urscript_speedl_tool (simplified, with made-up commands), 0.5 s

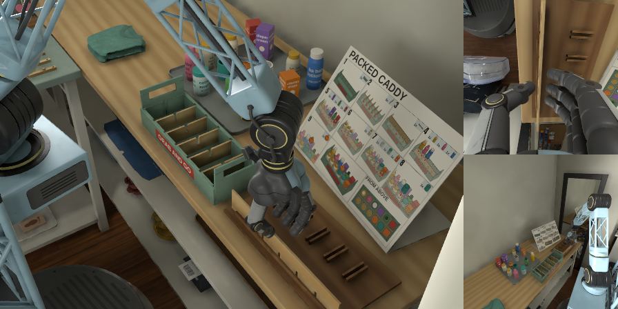R 94 865 757, 6 100 4, 83 -7 55, 20, tips 0 -23 176, 30 20 178, 0 20 178, -30 20 178. Base. Camera 1778, 0 67 75, 100 0 0

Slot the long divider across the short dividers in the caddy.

speedl(in_tool([-0.002, 0.000, 0.006, 0.00, 0.00, -0.01]), a=5)
rq_move(223)
set_thumb([0.000, 0.000, 0.000])
set_index([0.000, 0.000, 0.000])
set_middle([0.000, 0.000, 0.000])
set_ring([0.000, 0.000, 0.000])
set_base([0.000, 0.000, 0.000])
